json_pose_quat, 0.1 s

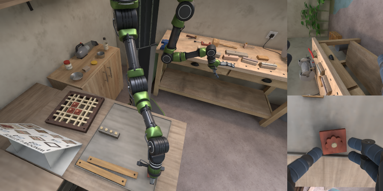R 725 -391 63, -6 4 -100, -79 61 7, 38, tips 0 -28 146, 12 27 147, -12 27 147. L 402 521 190, 66 62 -42, -31 -28 -91, 126, tips 0 75 145, 12 -74 147, -12 -74 147. Base. Camera 835 -545 882, -56 35 -75, 49 87 4
{"right": {"position": [0.725, -0.391, 0.063], "rotation": [0.017, 0.440, -0.897, -0.033], "gripper": 0.038, "thumb": [0.000, -0.028, 0.146], "index": [0.012, 0.027, 0.147], "middle": [-0.012, 0.027, 0.147]}, "left": {"position": [0.402, 0.521, 0.190], "rotation": [0.496, -0.772, 0.335, -0.214], "gripper": 0.126, "thumb": [0.000, 0.075, 0.145], "index": [0.012, -0.074, 0.147], "middle": [-0.012, -0.074, 0.147]}, "base": [0.000, 0.000, 0.000]}

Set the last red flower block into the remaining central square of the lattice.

{"right": {"position": [0.725, -0.391, 0.060], "rotation": [0.017, 0.440, -0.897, -0.032], "index": [0.012, 0.027, 0.146]}, "left": {"position": [0.402, 0.521, 0.187]}}
